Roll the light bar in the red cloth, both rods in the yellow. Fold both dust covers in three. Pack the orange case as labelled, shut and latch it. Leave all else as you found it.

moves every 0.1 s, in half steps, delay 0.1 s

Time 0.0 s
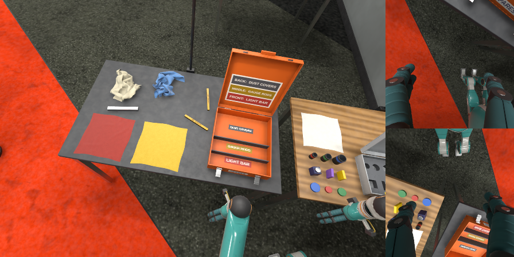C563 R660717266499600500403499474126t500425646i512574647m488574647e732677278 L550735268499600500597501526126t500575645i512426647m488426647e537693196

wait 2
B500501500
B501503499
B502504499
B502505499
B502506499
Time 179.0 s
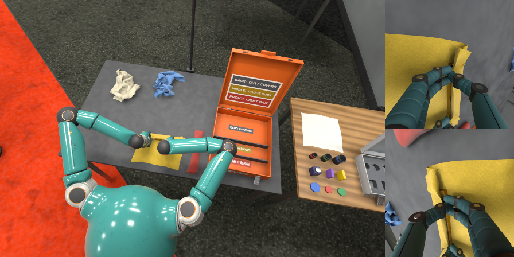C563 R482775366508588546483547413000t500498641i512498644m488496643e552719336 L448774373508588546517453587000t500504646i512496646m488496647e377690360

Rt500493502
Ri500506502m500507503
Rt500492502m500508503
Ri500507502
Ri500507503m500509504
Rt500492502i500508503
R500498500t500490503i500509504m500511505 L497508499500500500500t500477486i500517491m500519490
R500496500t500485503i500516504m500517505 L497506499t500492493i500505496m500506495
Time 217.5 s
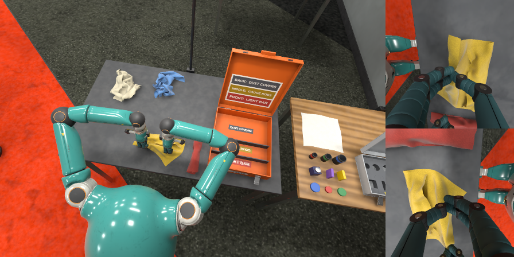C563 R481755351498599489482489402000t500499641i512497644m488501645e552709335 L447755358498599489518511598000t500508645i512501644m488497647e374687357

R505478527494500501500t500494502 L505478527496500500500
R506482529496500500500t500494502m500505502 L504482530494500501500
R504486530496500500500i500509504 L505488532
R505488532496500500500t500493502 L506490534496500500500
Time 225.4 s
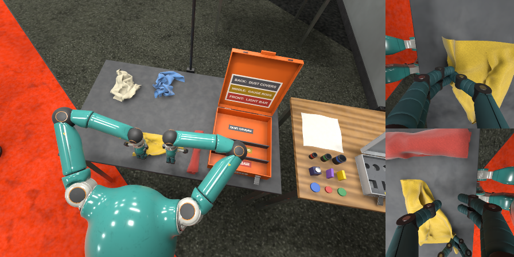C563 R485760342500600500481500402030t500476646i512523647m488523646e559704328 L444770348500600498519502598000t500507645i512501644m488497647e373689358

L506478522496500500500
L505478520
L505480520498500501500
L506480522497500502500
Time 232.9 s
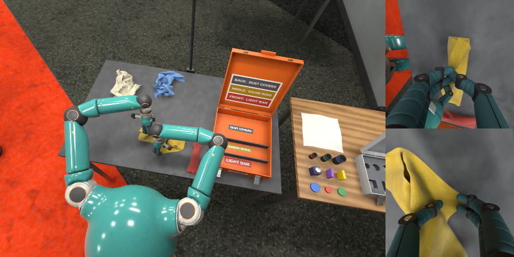C563 R468777359500600500443500418025t500479646i512521647m488520646e540713342 L452754375497598480518520596000t500507645i512500645m488497647e383692361

hold
hold
hold
hold
Rm500501500
hold
hold
Rm500501500
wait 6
Rm500501501
hold
hold
Rt500505500i500495500m500496500
R500504500m500495500
Rt500505500i500495500m500495500
R500506500t500505500i500495500m500495500
Rt500505500i500495500m500495500
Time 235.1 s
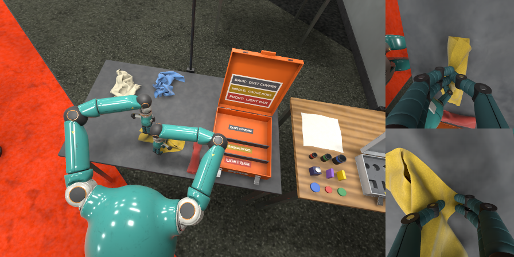C563 R467777359500600500443500418015t500484645i512516647m488516646e540713342 L452754375497598480518520596000t500507645i512500645m488497647e383692361

Rt500505500i500495500m500496500
Rt500505500i500495500m500496500
Rt500505500i500495500m500496500
Rt500504500i500495500m500496500
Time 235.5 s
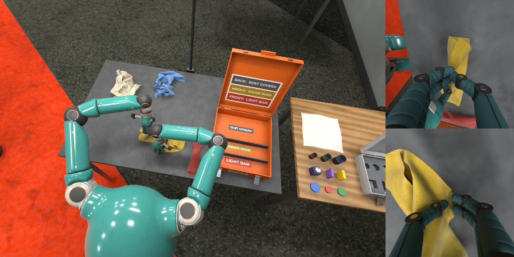C563 R467778359500600500443500418005t500489645i512510646m488511646e540713342 L452754375497598480518520596000t500507645i512500645m488497647e383692361

Rt500504500i500496500m500496500
R502506499t500504500i500496500m500496500
Rt500504500i500496500m500496500
Rt500499500i500495500m500495500
Rt500499500i500494500m500495500
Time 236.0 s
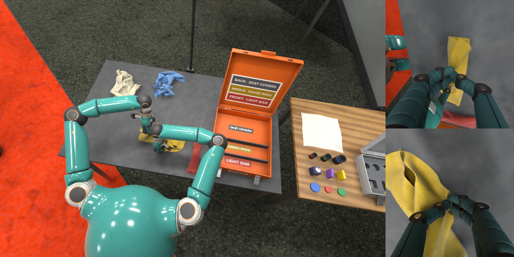C563 R467777359500600500443500418000t500494646i512506647m488507647e540713342 L452754375497598480518520596000t500507645i512500645m488497647e383692361

Ri500499500m500494500
R503506501t500504499i500497499m500498499
R503506501t500515493i500490495m500491495
Rt500524487i500482491m500484491
Rt500527484i500479488m500480489
Rt500526484m500480489
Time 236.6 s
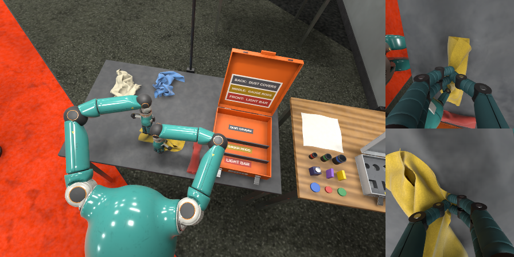C563 R468777359500600500443500418000t500493646i512504647m488504647e540713342 L452754375497598480518520596000t500507645i512500645m488497647e383692361

hold
R500506500
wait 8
R502498499
R504496500
R504492500
R505488497500502500500
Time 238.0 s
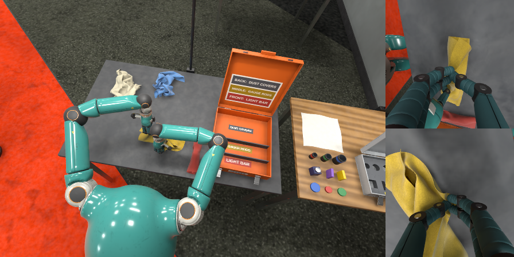C563 R468777359500600500443500418000t500494645i512503647m488504646e541713342 L452754375497598480518520596000t500507645i512500645m488497647e383692361

R508486498
R510486497
R513484494498494501500
R519484493497486502500
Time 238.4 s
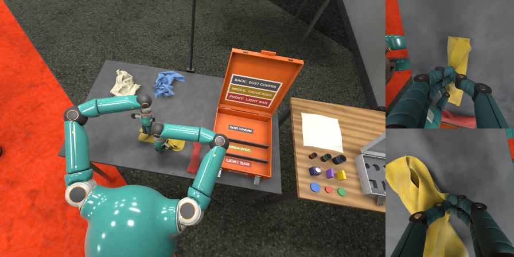C563 R469774359500600500442500419000t500494645i512503647m488504646e542712341 L452754375497598480518520596000t500507645i512500645m488497647e383692361

R525482492497484502500
R529482490496484500500
R528482488496484500500
R529482490496484500500
